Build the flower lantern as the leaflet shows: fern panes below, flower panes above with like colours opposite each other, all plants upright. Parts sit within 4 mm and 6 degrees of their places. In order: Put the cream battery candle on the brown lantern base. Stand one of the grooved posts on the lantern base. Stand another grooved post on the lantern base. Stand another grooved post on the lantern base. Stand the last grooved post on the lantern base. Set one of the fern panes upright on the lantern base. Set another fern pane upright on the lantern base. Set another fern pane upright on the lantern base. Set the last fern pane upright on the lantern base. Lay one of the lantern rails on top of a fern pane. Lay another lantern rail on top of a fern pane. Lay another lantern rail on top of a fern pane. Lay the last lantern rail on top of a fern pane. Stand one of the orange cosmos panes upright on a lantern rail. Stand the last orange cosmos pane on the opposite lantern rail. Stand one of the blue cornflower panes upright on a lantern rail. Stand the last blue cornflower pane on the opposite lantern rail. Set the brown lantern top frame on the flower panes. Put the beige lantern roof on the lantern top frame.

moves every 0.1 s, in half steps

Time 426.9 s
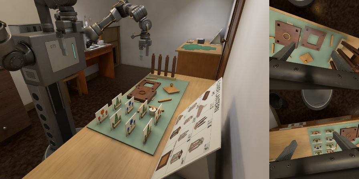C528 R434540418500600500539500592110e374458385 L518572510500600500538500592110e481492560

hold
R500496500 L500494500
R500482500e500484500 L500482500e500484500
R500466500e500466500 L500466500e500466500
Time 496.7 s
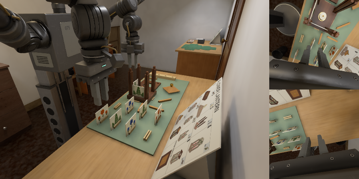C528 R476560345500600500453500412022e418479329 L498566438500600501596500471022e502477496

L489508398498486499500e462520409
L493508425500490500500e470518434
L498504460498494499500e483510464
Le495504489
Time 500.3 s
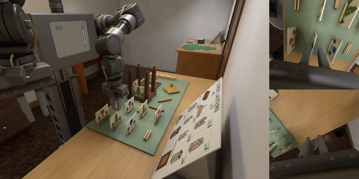C528 R439560326500600500432500427022e379479326 L479604396500600500588500453022e498504447

L497560501501500503500
L500556500
L500540500
L499522502
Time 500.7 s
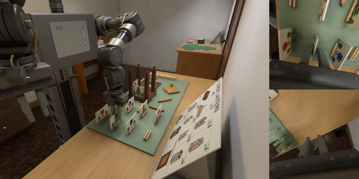C528 R439560326500600500432500427022e379479326 L479614396499600500588501453022e498513446

hold
hold
hold
L500498500500498500478
hold
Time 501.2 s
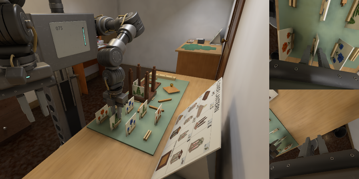C528 R439560326500600500432500427022e379479326 L478614396499600500589501454022e498513446

hold
L502500501
hold
hold
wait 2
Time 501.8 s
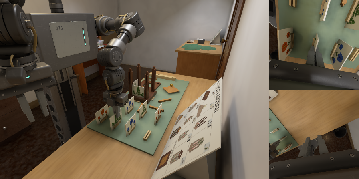C528 R439560326500600500432500427022e379479326 L479614396499600500589501454002e498513446

L500472500
L499440502500502500500
L501406503500510500500e502422516
L501392506500520500500
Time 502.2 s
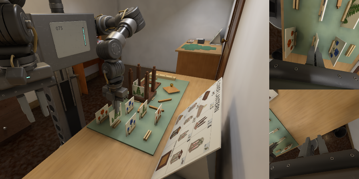C528 R439560326500600500432500427022e379479326 L479605396499600500588500452002e499506447

L507384512500526500500
L509384518500530500500
L517388528500534500500
L520392538502538501500e506410552
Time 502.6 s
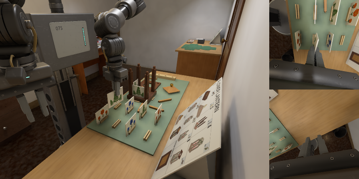C528 R439560326500600500432500427022e379479326 L480582399500600499576500435002e500488454

L526400551502540501500
L529408561500540500500
L535422569500540500500
L539434574502540501500
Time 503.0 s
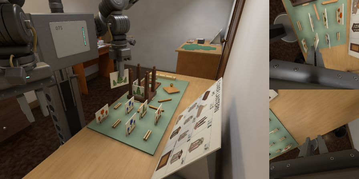C528 R439560326500600500432500427022e379479326 L485565409500600499559499419002e503473468

L545446581503540499500
L544456585501540498500e522456589
L546466589500540500500e521464594
L547472592502542501500
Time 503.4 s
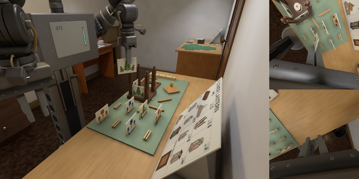C528 R439560326500600500432500427022e379479326 L495554427500600499532499405002e508464486

L548480593502542501500
L548488593500540500500
L548496593500540500500
L548500590500540500500e516496590
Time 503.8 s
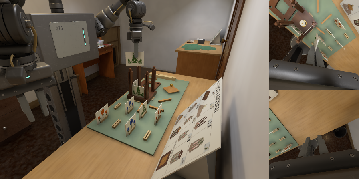C528 R439560326500600500432500427022e379479326 L504552445500600499504499400002e512462505

L546504589501540498500
L542508584501540498500
L539512579502540501500
L539512574502540501500
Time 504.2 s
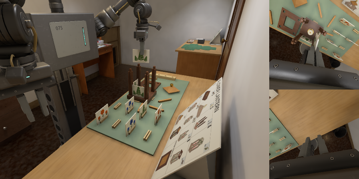C528 R439560326500600500432500427022e379479326 L512553460500600500480500402002e515463521

L535514567500540500500
L532514560500538500500e501512556
L526514554501526498500
L524512547
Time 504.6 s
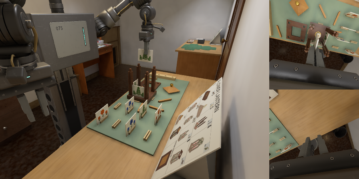C528 R439560327500600500432500427022e379479326 L519556474499600500454500411002e516466533

L514508529
L507504512
hold
hold
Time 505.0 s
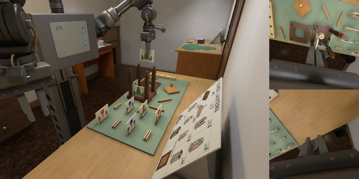C528 R439560327500600500432500427022e379479326 L521557478500600500453500412002e516468536

hold
hold
L499518502
L499536502499500502500
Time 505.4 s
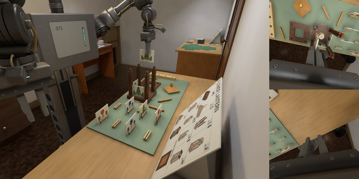C528 R439560326500600500432500427022e379479326 L521557477500600500453500411002e517468536

L499544502
L500542500e524540500
L499544502e526542498
L499550502
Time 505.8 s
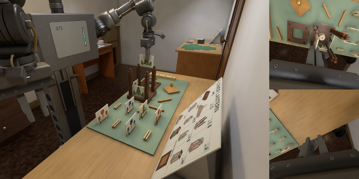C528 R439560326500600500432500427022e379479326 L521567478499600500453500412002e521475536

L500568500
L498586499
L498598499e536578483
L500602500
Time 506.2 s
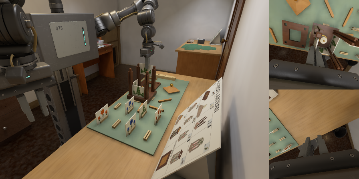C528 R439560326500600500432500427022e379479326 L521583478499600500453500412002e527486532

L500600500
L500598500
L497586501498500499500e518576491
L499572502e514572497
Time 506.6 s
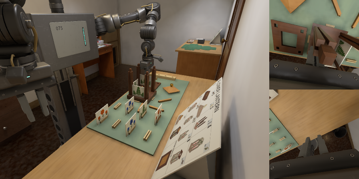C528 R439560326500600500432500427022e379479326 L521602478499600500453500412002e532501529

L500546500
L500522500
hold
hold
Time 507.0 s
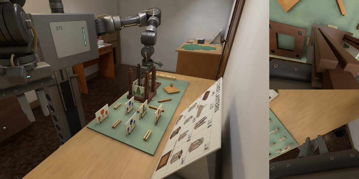C528 R439560327500600500432500427022e379479326 L521608478500600500454500411002e533508529

hold
hold
L500502500500500500520
hold
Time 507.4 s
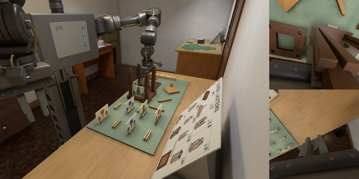C528 R439560326500600500432500427022e379479326 L521608478500600500454500411002e533508529

hold
hold
hold
hold
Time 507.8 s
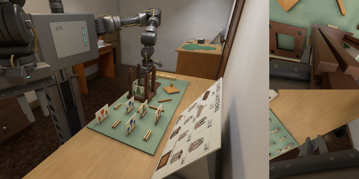C528 R439560326500600500432500427022e379479326 L521608478500600500454500411022e533508529

L499494502
L499468502
L500438500500498500500
L501408498500492500500
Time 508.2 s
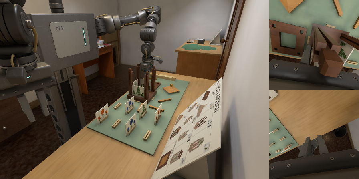C528 R440560326500600500432500427022e379479326 L521602478500600500454500411022e532504530

L499396497500484500500
L499396487500474500500
L497404476502464501500e481432492
L497416464502458501500e483438474
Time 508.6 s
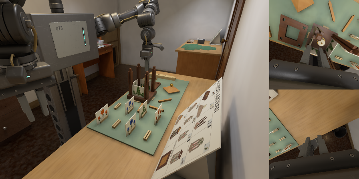C528 R439560327500600500432500427022e379479326 L520581475500600500472499404022e529491532

L495426453502458501500e486446464
L492440444500458500500e485452451
L490450436500458500500e480448441
L492462430500458500500e481456432
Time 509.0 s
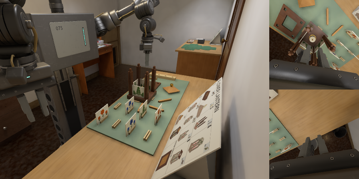C528 R439560326500600500432500427022e379479326 L519570465500600500497500400022e526481523

L494474423500458500500e484472427
L493486418500458500500
L491496417500458500500
L489506416500460500500
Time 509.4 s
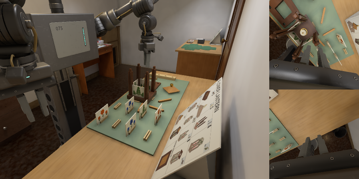C528 R439560326500600500432500427022e379479326 L517566447500600500529500404022e523477508

L489516416500460500500
L490526418500458500500
L491536420498458499500
L491548424498458499500
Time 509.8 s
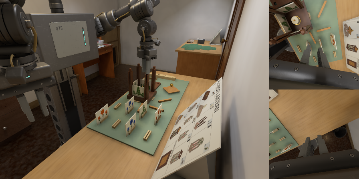C528 R439560326500600500432500427022e379479326 L515572431500600500555500416022e521482492

L492558430498458499500
L492566440500458500500e491550434
L494574448500458500500e493556442
L495584458498460499500e496564452
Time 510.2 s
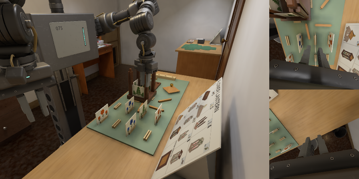C528 R439560326500600500432500427022e379479326 L514586420500600501577501436022e520492478

L495590468498460499500
L498580482498466499500
L498562492500476500500
L501534498500486500500
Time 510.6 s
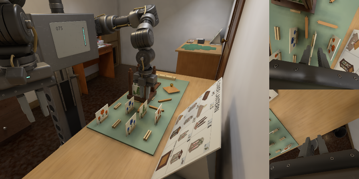C528 R439560326500600500432500427022e379479326 L514600416500600501588501453022e520505472

L500512500
hold
hold
L497524501
